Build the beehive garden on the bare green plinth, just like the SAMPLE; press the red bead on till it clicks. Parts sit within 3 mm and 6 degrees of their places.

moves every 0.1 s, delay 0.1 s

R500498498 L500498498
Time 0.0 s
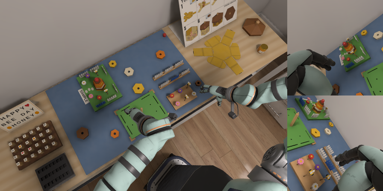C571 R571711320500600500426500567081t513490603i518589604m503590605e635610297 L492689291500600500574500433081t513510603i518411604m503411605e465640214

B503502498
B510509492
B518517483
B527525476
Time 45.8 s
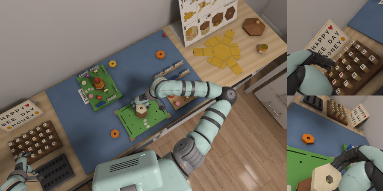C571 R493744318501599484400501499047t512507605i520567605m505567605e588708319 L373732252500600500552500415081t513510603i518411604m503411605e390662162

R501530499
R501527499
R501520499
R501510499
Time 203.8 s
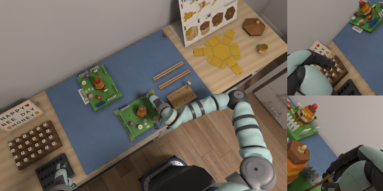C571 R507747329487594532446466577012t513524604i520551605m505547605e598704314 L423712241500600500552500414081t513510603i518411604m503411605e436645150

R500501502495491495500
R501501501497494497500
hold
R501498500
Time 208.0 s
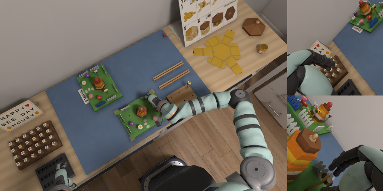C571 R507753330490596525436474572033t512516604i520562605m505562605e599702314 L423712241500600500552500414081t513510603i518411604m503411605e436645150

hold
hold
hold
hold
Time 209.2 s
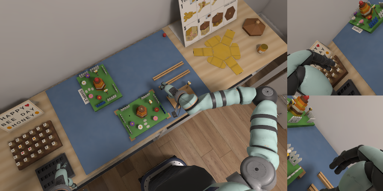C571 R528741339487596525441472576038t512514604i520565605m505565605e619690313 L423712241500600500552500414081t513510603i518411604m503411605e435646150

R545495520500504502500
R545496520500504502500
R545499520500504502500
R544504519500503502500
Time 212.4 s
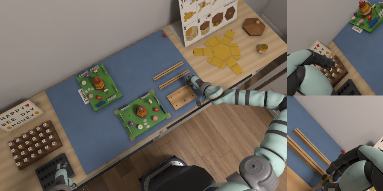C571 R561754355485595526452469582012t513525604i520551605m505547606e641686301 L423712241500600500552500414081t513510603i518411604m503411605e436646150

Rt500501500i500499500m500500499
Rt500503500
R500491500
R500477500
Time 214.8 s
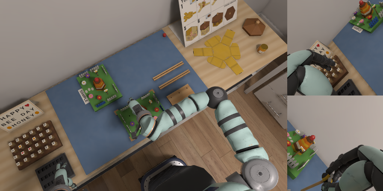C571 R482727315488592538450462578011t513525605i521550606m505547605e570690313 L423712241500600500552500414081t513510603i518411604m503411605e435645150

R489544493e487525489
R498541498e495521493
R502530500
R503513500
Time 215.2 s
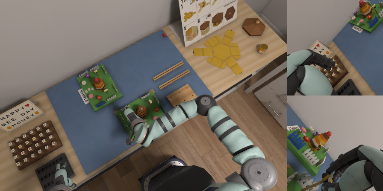C571 R477746313488591539451460577011t513525605i521550606m505547605e562700308 L423712241500600500552500414081t513510603i518411604m503411605e436645150

hold
hold
hold
R501496501496497496500
R501495503493493493500
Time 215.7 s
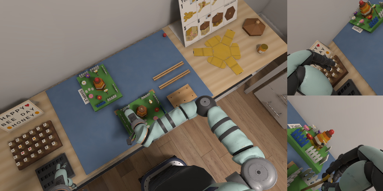C571 R477748313487591539450460577011t513525605i521550606m505547605e562702307 L423712241500600500552500414081t513510603i518411604m503411605e436645150

R501497503493492492500
R502500502493493492500
R502499501496495495500
hold
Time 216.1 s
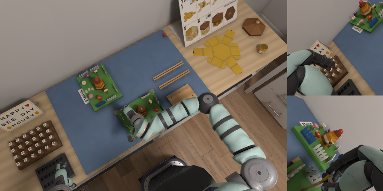C571 R477747314495596528438475575011t513525605i521550606m505547605e564697309 L423712241500600500552500414081t513510603i518411604m503411605e436645150

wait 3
R501499500
R502499500
R502499500
hold
hold
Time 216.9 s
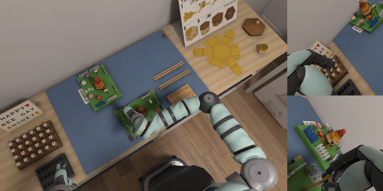C571 R478748314496596527437476574011t513525605i521550606m505547605e564697310 L423712241500600500552500414081t513510603i518411604m503411605e436645150

R501503499499501500500
R501506499
R502504500500500500500
R502502500
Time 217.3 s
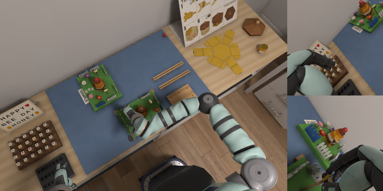C571 R478750314496596526437477574011t513525605i521550606m505547605e564698309 L423712241500600500552500414081t513510603i518411604m503411605e436645150

R501501500
R501500500
hold
hold
R501503500
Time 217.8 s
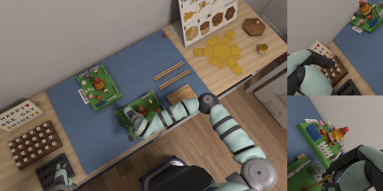C571 R478751314496596526437477574011t513525605i521550606m505547605e564699309 L423712241500600500552500414081t513510603i518411604m503411605e436645150

R501506500
R501504500
hold
hold
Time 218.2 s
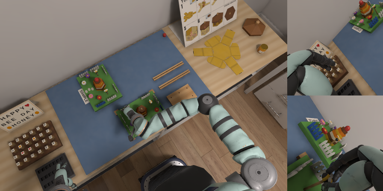C571 R477753314496596526437477574011t513525605i521550606m505547605e564700309 L423712241500600500552500414081t513510603i518411604m503411605e436645150

hold
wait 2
Rt500499500i500503500m500504501
Rt500493500i500509500m500512501
Rt500490500i501513500m500515500
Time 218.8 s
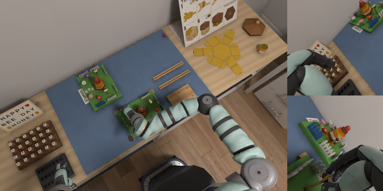C571 R477753314496596526437477574014t513524605i521552606m505549606e564700309 L423712241500600500552500414081t513510603i518411604m503411605e436645150

Rt500491500i499511500m500514500
hold
Rm500504500
hold
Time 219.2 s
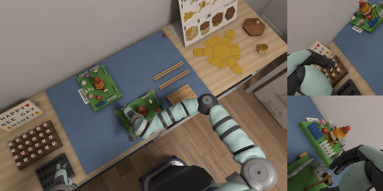C571 R477753314496596526437477574037t513515605i520564606m505564606e564700309 L423712241500600500552500414081t513510603i518411604m503411605e436645150

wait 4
R502483499e499488502
R502466499
R501455500
R501450500
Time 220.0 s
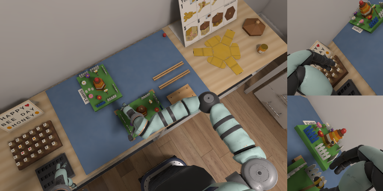C571 R478746314496596526437477574038t513514605i520564606m505565606e564695310 L423712241500600500552500414081t513510603i518411604m503411605e436645150

R502447500e501469504
R502447499
R501452499
R501460499
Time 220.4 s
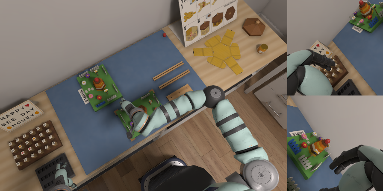C571 R478723314496596526437477574038t513514605i520564606m505565606e565682311 L423712241500600500552500414081t513510603i518411604m503411605e436645150

R501476500
hold
hold
hold
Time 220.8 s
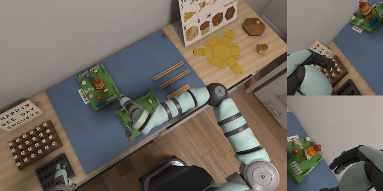C571 R477713314496596526437477574038t513514605i520564606m505565606e565676311 L423712241500600500552500414081t513510603i518411604m503411605e436645150

B503498500
B512491500
B523483500
B534476500
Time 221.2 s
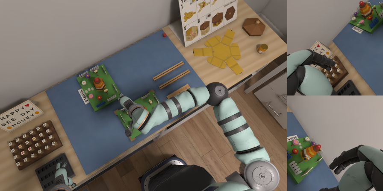C571 R478712315496596527437477574038t513514605i520564606m505565606e565677314 L423712242500600501552501414081t513510603i518411604m503411605e436646153

B542470500
B545467500
B545468500
B541471500
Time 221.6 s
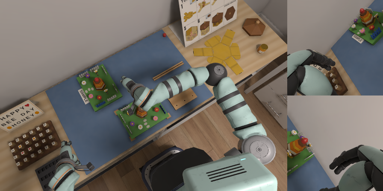C571 R480713339496596526437477574038t513514605i520564606m505565606e567677336 L425712265500600500552500414081t513510603i518411604m503411605e437646174

B533476500
B522484500
B511492499
hold
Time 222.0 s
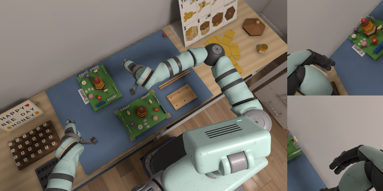C571 R481713357496596526437477574038t513514605i520564606m505565606e568676353 L427712284500600500552500414081t513510603i518411604m503411605e440645191

hold
hold
hold
hold
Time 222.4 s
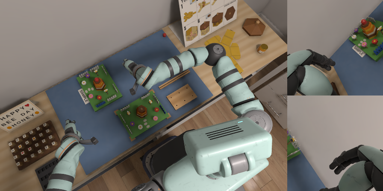C571 R481712356496596527437477574038t513514605i520564606m505565606e569676354 L426712283500600500551500414081t513510603i518411604m503411605e440645193

hold
hold
hold
hold
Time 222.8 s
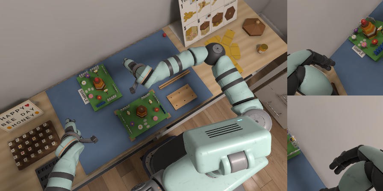C571 R481713357496596526437477574038t513514605i520564606m505565606e569677354 L426712284500600500551500414081t513510603i518411604m503411605e439645193

hold
R501504501e499509501 L501503500e499503502
R501512501e498522503 L501511500e502504506
R501519501499500500500e497531505 L501519500499500500500e504507508
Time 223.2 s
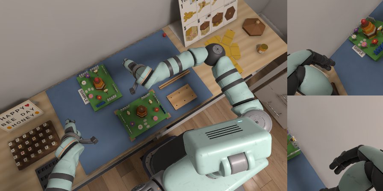C571 R481714357496596526437477574038t513514605i520564606m505565606e568678354 L426713284500600500551500414081t513510603i518411604m503411605e439646193

R501525501e496535507 L501524501e504510509
R501524500e495534507 L501523501e506510509
R501521499e495531507 L501521499e508508509
R502517499e495527507 L502517498500500500500e509508508
